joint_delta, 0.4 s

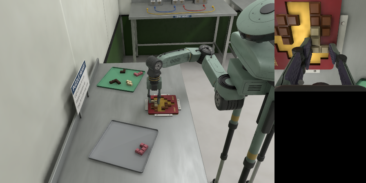R joints 86 100 -76 121 105 -96 -54, 593 -163 881, 1 0 -100, 100 1 1, 38. Torso joints 588. Base. Camera 605 918 1712, 6 -81 -58, -100 -4 -5

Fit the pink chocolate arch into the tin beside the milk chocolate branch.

R500501503499503498500515 B500500500
